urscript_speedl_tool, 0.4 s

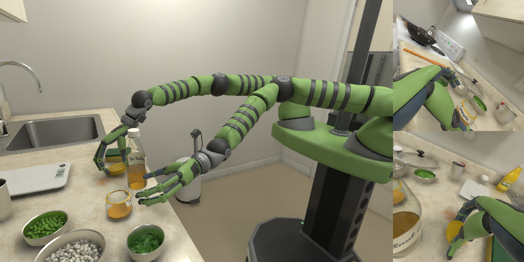R -264 384 675, 8 98 -16, -91 0 -42, 64, tips 14 1 145, 23 79 144, 6 81 144. L -127 330 488, -94 31 -15, -12 12 99, 102, tips 15 17 143, 23 -99 144, 6 -100 144. Camera 408, 1 34 94, 100 -2 0

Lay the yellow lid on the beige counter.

speedl(in_tool([-0.001, -0.001, 0.006, 0.00, 0.00, 0.00]), a=5) # right
rq_move(150) # right
set_thumb([-0.001, -0.003, 0.000]) # right
set_index([0.000, 0.002, 0.001]) # right
set_middle([0.000, 0.004, 0.002]) # right
speedl(in_tool([0.003, 0.003, -0.001, -0.04, 0.02, 0.01]), a=5) # left
rq_move(35) # left
set_thumb([0.000, 0.000, 0.000]) # left
set_index([0.000, 0.000, 0.000]) # left
set_middle([0.000, 0.000, 0.000]) # left
